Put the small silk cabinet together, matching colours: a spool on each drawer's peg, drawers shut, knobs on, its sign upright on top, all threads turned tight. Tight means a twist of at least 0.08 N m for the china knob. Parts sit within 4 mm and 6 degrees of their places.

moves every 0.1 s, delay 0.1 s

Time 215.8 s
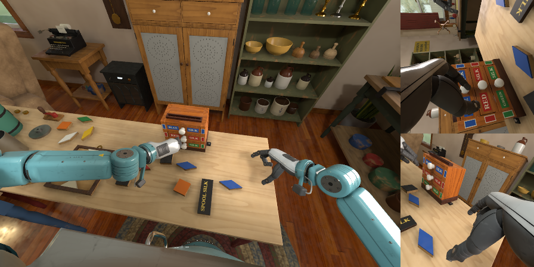C550 R549628316458591503471483594059t515496624i515597625m506543574e603598226 L468622342491569572407519470017t516475624i515431626m506457574e383568282

R467512499499478496500 L486496501488485476500
R468512498499478495500 L485496501488484476500
R469511498500478495500 L484495501488484476500
R469511499500478495500 L482494502489484476500
R469511498501478495500 L480494501490484476500e488492485
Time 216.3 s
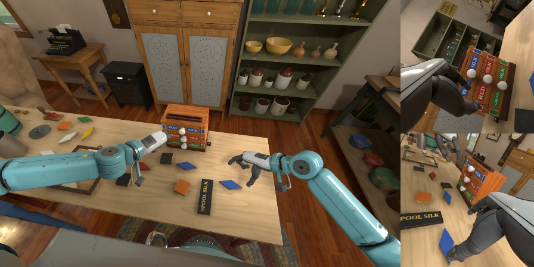C550 R532635315469594487434489575059t515496624i515597625m506543574e598599241 L460620342507584554435544439017t516475624i515431626m506457574e377567274

R469511498501478495500 L479493501490483475500
R469511498501478495500 L478492501490483475500
R469511498501478495500 L476492501490484475500
R470511498502479495500 L475492501491484475500
R471510498502480496500 L474492501491483475500
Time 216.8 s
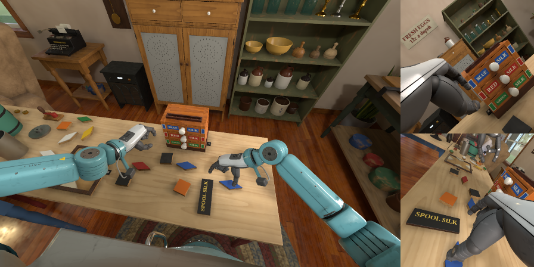C550 R517640313485597480410495542059t515496624i515597625m506543574e587598256 L449616342531585544479551417017t516475624i515431626m506457574e371561266

R474509498501481496500 L475491501491483475500
R478508498501484496500 L476491500492485477500
R483506499501488497500 L480493500494487482500
R487504499501491498500 L486496500496490487500
R492503499501494499500 L492497500497494491500
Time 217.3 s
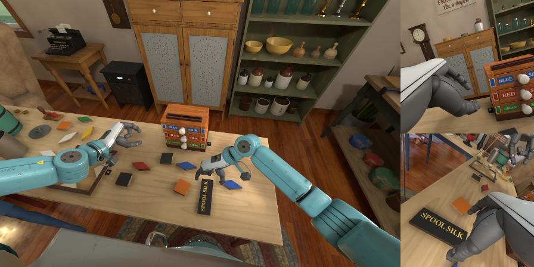C550 R506644312496598479401500517059t515496624i515597625m506543574e576597266 L439612342549575544518540410017t516475624i515431626m506457574e368553261

hold
R499500500 L499500500
hold
hold
R500507499t500505500i500495500
R500514497
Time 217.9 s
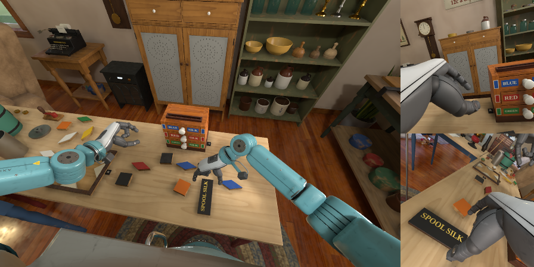C550 R505646312497598479401500514057t515497624i515596625m506543574e575597266 L438611342551574544521538410017t516475624i515431626m506457574e367553260

R500519496t500505500i500495500
R499521496t500505500i500495500
R499520496t500505500i500495500
R499516497t500505500i500495500
R500513497t500504500i500495500
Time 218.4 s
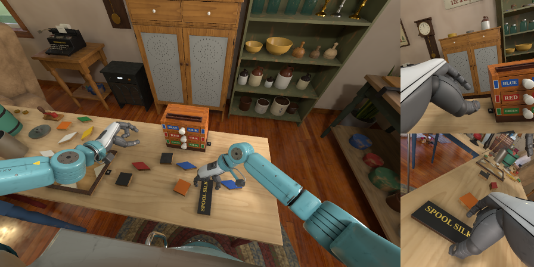C550 R505655310497598479401500514045t515506624i515587625m506543574e573599264 L438611342551574544521538410017t516475624i515431626m506457574e367553260

R500510498t500504500i500495500
R500506499t500504500i500495500
Rt500504500i500495500
Ri500495500
Rt500504500i500495500
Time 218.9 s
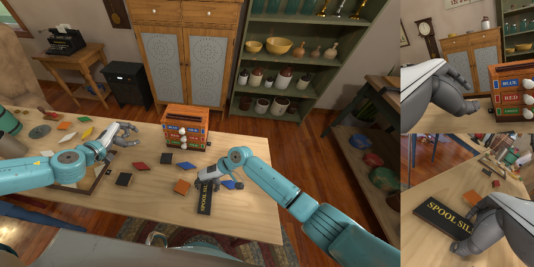C550 R505658310497598479401500515037t516509624i515580625m506543574e572599263 L438611342551574544521538410017t516475624i515431626m506457574e367553260

Rt500504500i500495500
Rt499504500i500495500
Rt499504500i500495500
Rt500505500i500495500
Rt500501500i500499500
Rt500506500i500494499m500500499
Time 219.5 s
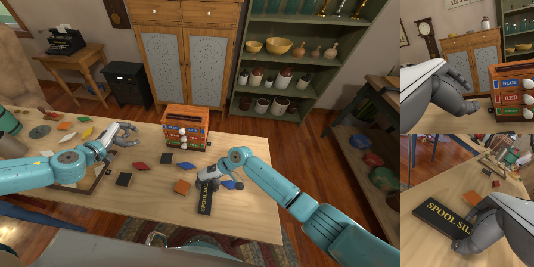C550 R505658310497598480401500514032t515512625i515575626m506543574e572599263 L438611342551574544521538410017t516475624i515431626m506457574e367553260

Rt500512499i501488498m500500497
Rt501517498i502484497
Rm500500497
R500501499t501519497i502484496m500500497
Rt501518497m500500497
Rm500500497
Rm500500497
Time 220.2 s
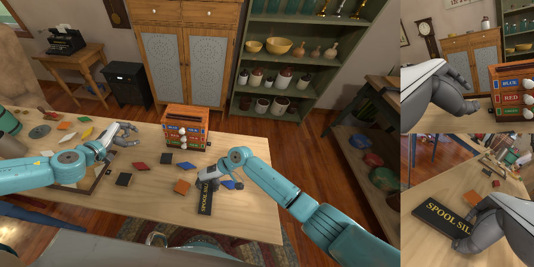C550 R505658310497598480401500515030t515513624i515573625m506544567e572599263 L438611342551574544521538410017t516475624i515431626m506457574e367553260

hold
Rm500500497 Lt499504501i500495501m500500504
Lt499515502i500483502m499495522
Lt500524502i503474501m498473543
Rm500501498 Lt500531498i507472498m498449544
Lt500523497i508481497m501444527
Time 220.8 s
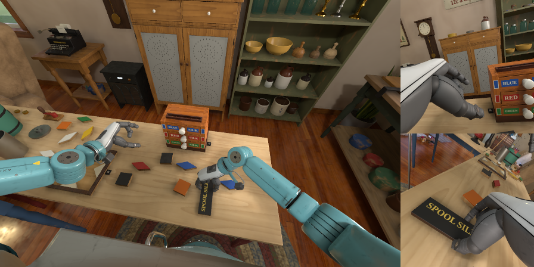C550 R505658310497598479401500514030t515513624i515573625m506544564e572599263 L438611342551574544521538410066t515499626i518404627m504433618e367553260

Lm502467508
Li503496499m502482500
hold
hold
R500487501 L506496502497500498500t500494501i500503501m500503500
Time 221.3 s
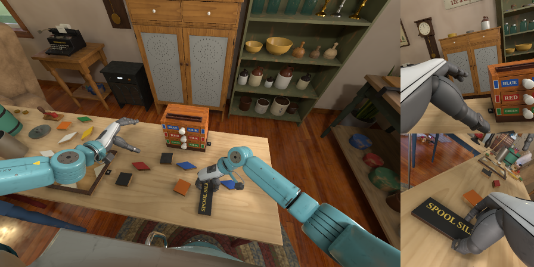C550 R505658310497598479401500514030t515513624i515573625m506545563e572599263 L438611342551574544521538410096t515511623i524394624m506394626e367553260

R501473502502502502500 L513493503494501496500t500488502i500509501m500509500
R503460510508507506500 L521489505491501494500t500484501i500513501m500511500
R506455516514512510500 L527486506489502492500t500487501i500511500m500511500
R507454521519516513500 L532483507486503490500t500490500i500510500m500511500
R508458523521518514500 L536481507483503489500t500489500i500511500m500512500
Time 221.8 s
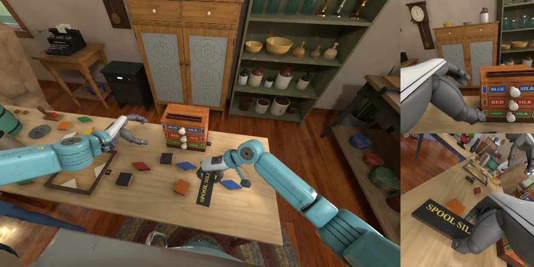C550 R506638317483599499405484528030t515514624i515573625m506545563e582600257 L449605345561574529522520404069t515494625i524410626m506409626e370555265

R508460525523519515500 L538480508482503489500t500489500i500511500m500512500e513505528
R507460525523519516500 L539480508482503488500t500496500i500510500m500511500
R507461524523519516500 L540480508482503488500t500498500i500504500m500505500
R506461524523519515500e486515471 L540481508482503488500t500498500i500503500m500503500
R506462525523519515500 L538481508482503488500t500498499i500502499m500501499
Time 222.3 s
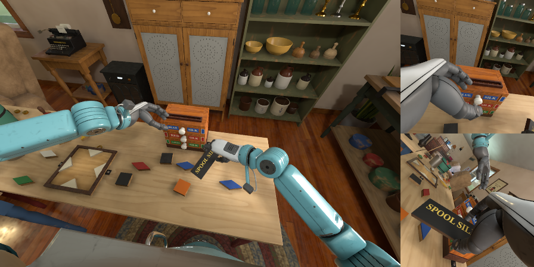C550 R510617331466581547428445543030t515514624i515573625m506545563e584605242 L471594348576564503517484403048t515485625i524422626m506422626e378559281

R506463525523519515500 L536483507483503489500t501493499i500505499m500505499
R505465524521518514500 L533490504488502492500t500499500i500501500m500501500
R504469521519517513500 L529497501492501494500i500499500
R503476516515513510500 L521503500
R502483511511509506500 L514505499498500499500t500501500i500499500
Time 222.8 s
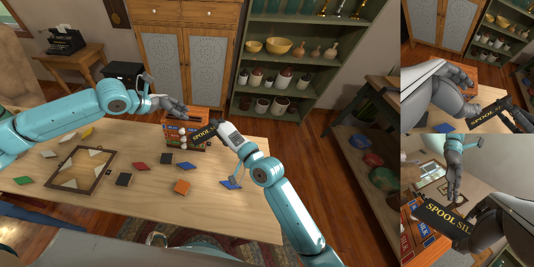C550 R513598344470550581457417535030t515514624i515573625m506545563e569611235 L487590349584553488510463408043t515482625i524424625m506424625e389563291

R501491506506505503500 L507505499
hold
hold
hold
L505504499t500494500i500505500m500505500
L510508498501501499500
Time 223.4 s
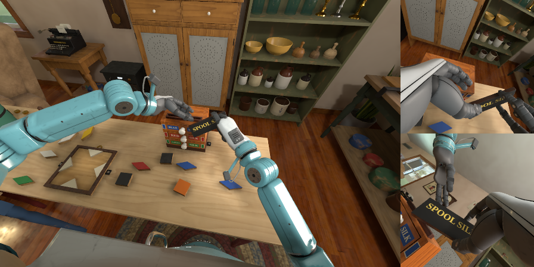C550 R513596346472545585461414533030t515514624i515573625m506545563e566611235 L489591349584553488510462408044t515483624i524424625m506424625e391565292

L515510498i500505500m500505500
L516511498501501499500t500496500i500505500m500505500
L515510498t500496500i500504500m500505500
L513508498t500496500i500505500m500505500
L511506498t500495500i500505500m500505500
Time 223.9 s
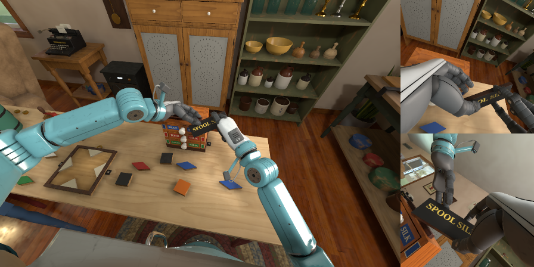C550 R513596346472545585461414533030t515514624i515573625m506545563e566611235 L497596348585552487508463407028t515475625i524432625m506433625e396570294

L508505499t500495500i500505500m500505500e505501504
L504503499t500495500i500505500m500505500e502499503
Lt500495500i500505500m500505500
Rt502518498i501484497 L500500500t500495500i500505500m500505500
Lt500495500i500505500m500505500
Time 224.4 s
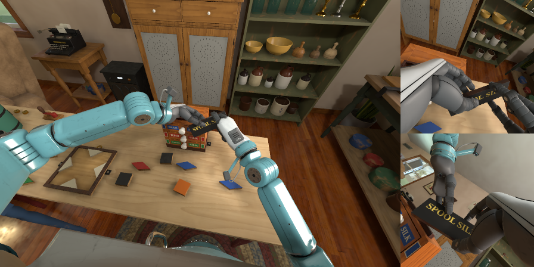C550 R513596346472545585461414533030t515514624i515573625m506545563e566611235 L500598347585552487508463407013t515468625i524440625m506440626e397570295

Lt500495500i500505500m500505500
Lt500499500i500505500m500501500
Lt500496499i500501500m500502499
Lt501490496i499503498m500504497
Lt501484494i498506497m500507496
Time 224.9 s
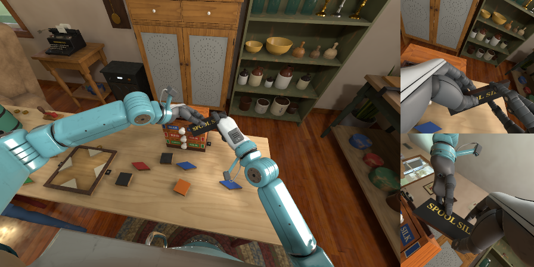C550 R513596346472545585461414533030t516514624i514573625m506545563e566611235 L500598347585552487508463407007t515466625i524444626m506444626e397570295

Lt501483494i498508497m500508496
Rt501513499i502488498
Rt500504500i500496500
Rt500499500i500501500
R500499499t500499500i500501500
R501498497t500498500i500502500 L500500501
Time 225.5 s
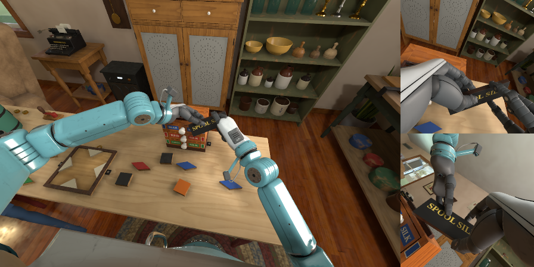C550 R513596346472545585461414533032t516512625i514575626m506545563e566612235 L500598347585552487508463407005t516464624i524444625m507444625e397570295

R504494488t500498500i500502500 L499502508501501500500
R510491479499500501500t500495500i500507500m500500502 L497504515502501501500
R523497475495502504500t500492500i501512500m500499506 L491501515508501502500
R537506476489505507500t500495500 L486496512515502503500
R548518481484507511500t499499500m500500506 L482492510520502504500
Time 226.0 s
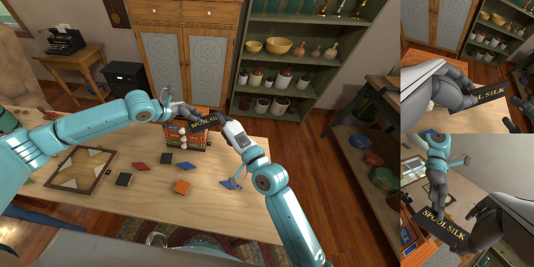C550 R520594337472548583465414538043t516506625i515584626m506544567e567612223 L497598352583554490507471405005t516464624i524444625m507444625e396569294

R554526488482509513500m500500506 L480490508522502505500
R558529491481511514500e508496477 L479489508523503505500
R559526490481512515500m500500503 L479489508524503505500
R561522488482513516500 L479489508524503505500
R562518486483514516500e511495483 L479490507523503505500
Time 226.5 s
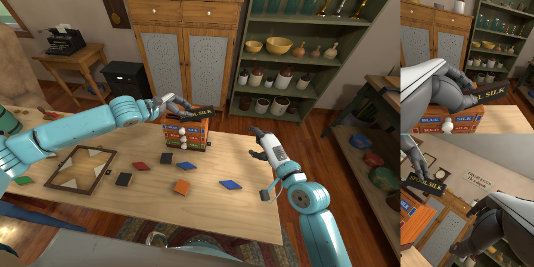C550 R549607330471566569495427568045t515506625i515588626m506544574e572611210 L486593358578561510503512401005t516464624i524444625m507444625e388569287

R563512484484516517500e509495486 L479490507523503504500
R563507484485517517500e503497490 L480492507522503504500
R558503484487517516500e499499495 L483500508519502504500
R552500486489515515500e499500499 L486508508514501503500
R541498489492512512500e500501502 L493514506508501501500
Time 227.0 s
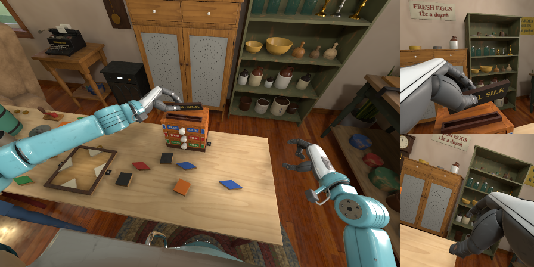C550 R581612321467574559536452580045t515506625i515588626m506544574e575609206 L476591363574560530496549413005t515464624i524444625m507444625e385573280

R528498492495509508500e501501502 L498515504
R514499496497505503500e500500501 L500510502
R505499499
hold
hold
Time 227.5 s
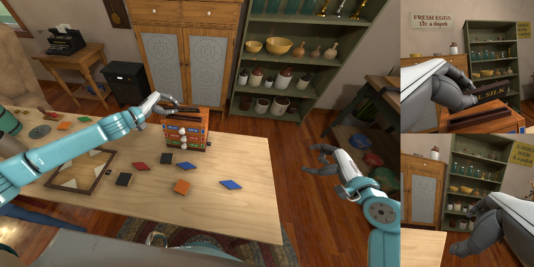C550 R591611318465574557549462579045t515506625i515588626m506544574e575609206 L475595364574559532495553415005t515464624i524444625m507444625e386577278

L501505500501500498500
L501511499503500497500
L500513499
L500511499
L500506498
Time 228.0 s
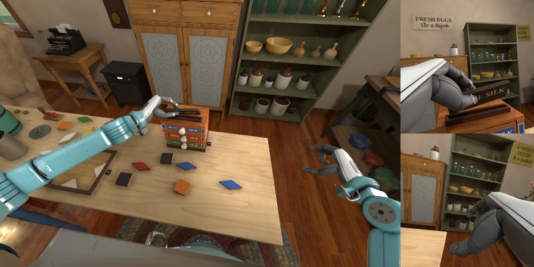C550 R591611318466574557548462579045t515506625i515588626m506544574e575609206 L475599364576556534496555417005t515464624i524444625m507444625e389583275

L500502496499500500500
L501499499492501501500
L502498504485503502500
L500497509482503503500t503485495
L499498509481502503500
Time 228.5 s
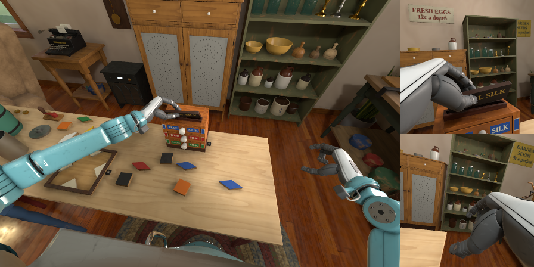C550 R591611318466574557548462579045t515506625i515588626m506544574e575609206 L476600364576561523493543410005t515464624i524444625m507444625e386570284

L499498508481502504500
L500499508482503504500e506448529
L500500506485503503500
L500499504489501502500
L500500503491501502500e510473513
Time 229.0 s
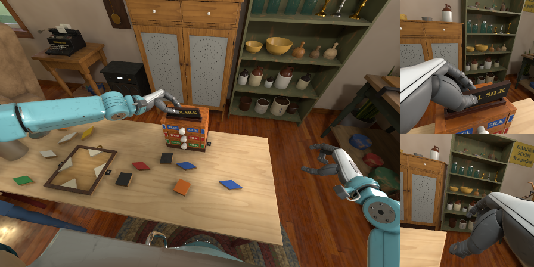C550 R591611318466574557548462579045t515506625i515588626m506544574e575609206 L475600367572569501488514402005t515464624i524444625m507444625e388546297

L500501503491501502500
L499499504493501501500e510479510
L497500504497500501500e504491504
L497502502499500503500e502496502
L500503501500500507500e506490505
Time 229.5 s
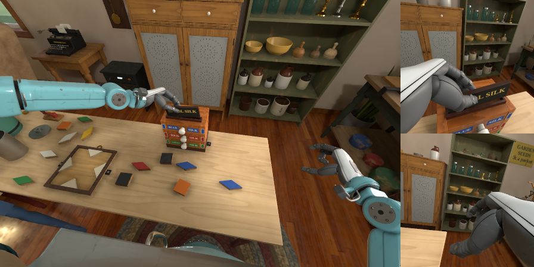C550 R591611318466574557548462579045t515506625i515588626m506544574e575609206 L475600369571571493487503401005t516464624i524444625m507444625e392538300

L504504500501500510500
L505505500502500512500
L504506499502500510500
L501504500501500504500
L500503500500500499500
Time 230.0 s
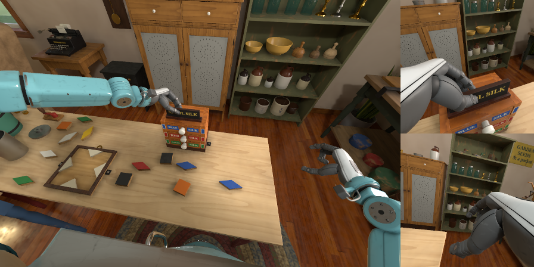C550 R591611318466574557548462579045t515506625i515588626m506544574e575609206 L476603369558581494486503401005t516464624i524444625m507444625e395537303

L500502500500500497500
L500502500
L501501500500500499500
hold
hold
Rt500496500i500503500 Lt501487496i499506498m499506498
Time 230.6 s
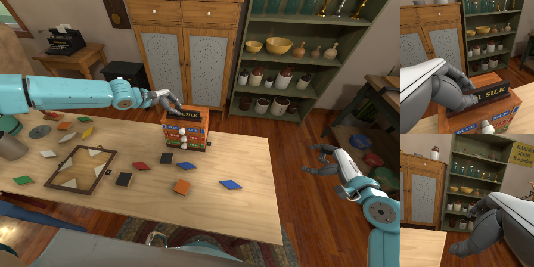C550 R591611318466574557548462579045t515506625i515588626m506544574e575609206 L476603369560579494486504401005t516464624i524444625m507444625e394538302

Rt500491500i500509500 L500502500t501494498i500502499m499503499
Rt500490500i500510500 Lt500501500i500499500m500499500
L499501500t500501500
L494491500t500502500i499498500m501498500
L486479499500499500500t500502500i500498500m500498500
L475475490503496500500t500504500i500495500m500495500
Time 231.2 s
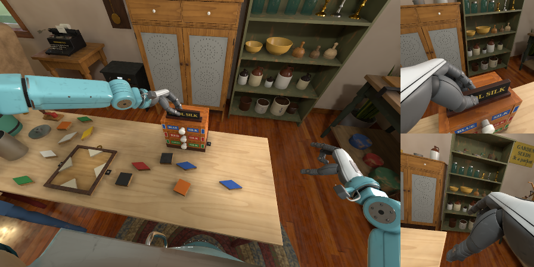C550 R591611318466574557548462579061t515495625i515598626m506544574e575609206 L474601369560579494486504401010t516467624i523442626m507442626e392535301

L466477479507493500500t500509500i500490500m500490500
L460484468510489500500t499514500i500486500m500486500
L457491462512487501500t499517500i500484500m500483500
L462495465512488501500t499518500i500482500m499482500
L472496472510491501500t500518500i500482500m499482500
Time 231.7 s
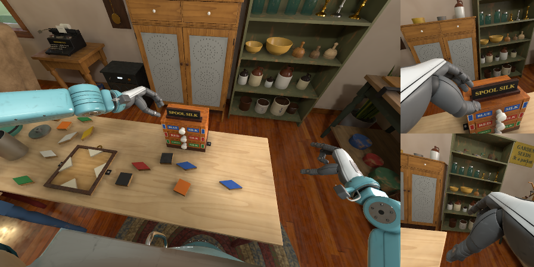C550 R591611318466574557548462579061t515495625i515598626m506544574e576609206 L455592356558579517503519402044t515483625i524425626m507424626e372542276

L485498484506494501500t500518500i500482500m500483500
L494500494t500513500i500486500m500486500
hold
hold
hold
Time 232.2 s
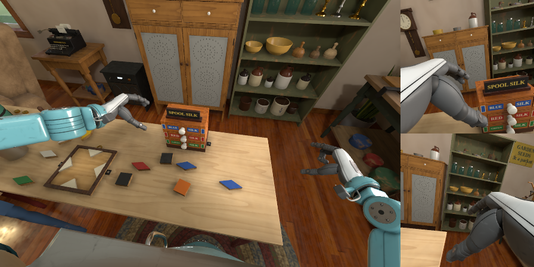C550 R591611318466574557548462579061t515495625i515598626m506544574e575609206 L449591350556578527510526404087t515504625i524402626m506402626e369542270

hold
hold
hold
hold
hold
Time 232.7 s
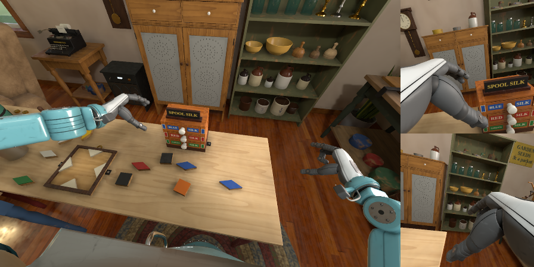C550 R591611318466574557548462579061t515495625i515598626m506544574e575609206 L449591350556578527510526404088t515504625i524402626m506401626e369542270

hold
hold
hold
hold
hold
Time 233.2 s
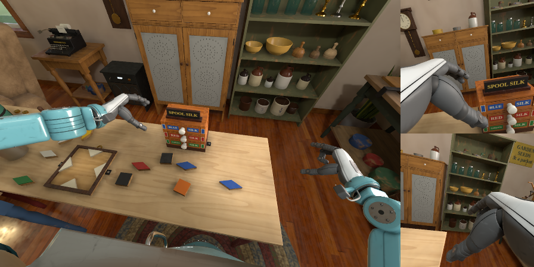C550 R591611318466574557548462579061t515495625i515598626m506544574e575609206 L449591350556578527510526404088t515504625i524402626m506401626e369542270

done
